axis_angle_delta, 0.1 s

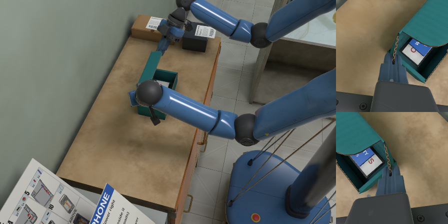R 670 -127 133, 32 49 -81, 86 -52 2, 2. L 669 129 134, 34 -48 -81, -84 -53 -3, 2. Base. Camera 379 818 1040, 16 -58 -80, -96 -27 1

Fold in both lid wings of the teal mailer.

right position: -0.8 0.6 -0.2; rotation: 0.06 -0.16 -0.99 10.7; gripper: 0.0
left position: -0.7 -0.7 -0.2; rotation: -0.07 -0.13 0.99 10.6; gripper: 0.0
base: 0.0 0.0 0.0
